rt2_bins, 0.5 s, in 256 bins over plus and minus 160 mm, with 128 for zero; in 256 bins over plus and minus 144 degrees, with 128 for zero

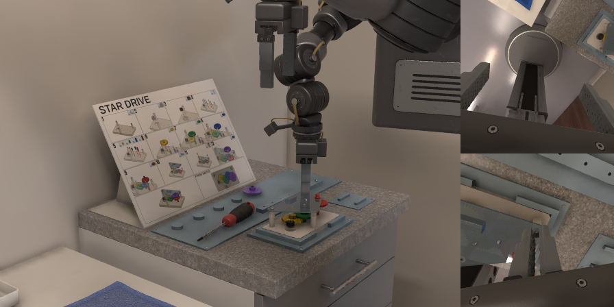R 359 -323 69, 0 0 -100, 27 -96 0, 7. L 315 38 394, 0 0 -100, 0 -100 0, 110. Camera -27 1119 593, 35 -89 -29, -93 -37 0

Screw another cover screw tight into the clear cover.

0 128 129 128 128 128 71 254 128 128 128 128 128 128 0
